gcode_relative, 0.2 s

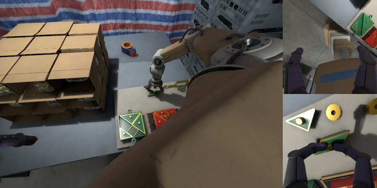R 312 -472 39, 1 0 -100, -86 -50 0, 13, tips 0 -15 130, 0 15 130. L 254 128 503, 0 0 -100, 0 -100 0, 126, tips 0 75 146, 0 -74 147. Base. Head -48 56. Camera 63 -55 730, 37 -41 -83, -74 -67 0

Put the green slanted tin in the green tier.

T1 G91 G1 X0.0 Y0.0 Z0.0 A0.0 B0.0 C0.0 S5.3
T1 M100 (thumb) 0.0 2.9 0.1
T1 M100 (index) 0.0 -3.6 0.0
T2 G91 G1 X-0.3 Y0.0 Z0.1
